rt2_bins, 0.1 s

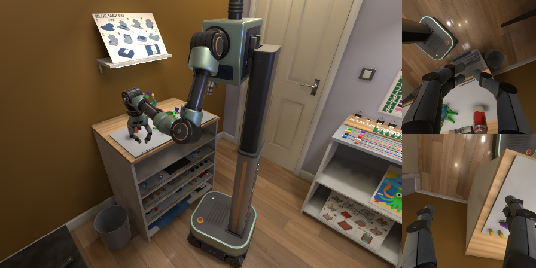R 368 -534 1019, 0 0 -100, 0 100 0, 126, tips 0 -75 146, 12 74 147, -12 74 147. L 371 335 1045, -4 -3 -100, 74 67 -4, 13, tips 0 16 145, 12 -15 147, -12 -15 147. Base. Camera -269 960 1625, 38 -75 -54, -89 -45 1

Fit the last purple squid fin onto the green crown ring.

0 128 128 128 128 128 128 0 128 128 128 128 128 128 128 128 128 128 128 128 128 128 128 228 128 128 128 128 128 128 128 128 128 128 128 139
